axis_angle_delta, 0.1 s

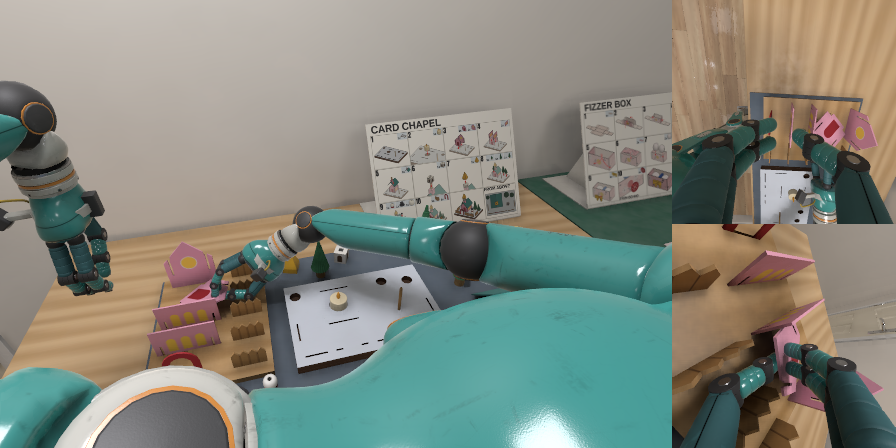R 515 269 883, 0 83 -56, 30 53 79, 0, tips 0 -8 145, 12 7 146, -12 8 146. L 396 404 1066, 0 0 -100, 100 0 0, 16, tips 0 17 146, 12 -16 147, -12 -16 147. Base. Camera -69 156 1429, 80 -18 -58, -24 -97 -3

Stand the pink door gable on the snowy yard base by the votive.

right position: 0.1 0.1 1.0; rotation: -0.02 0.96 -0.27 3.9; thumb: 0.0 1.4 -0.6; index: 0.0 -0.9 -0.4; middle: 0.0 -1.1 -0.4
left position: 0.0 0.0 0.0; gripper: 1.6; thumb: 0.0 0.0 0.0; index: 0.0 0.0 0.0; middle: 0.0 0.0 0.0
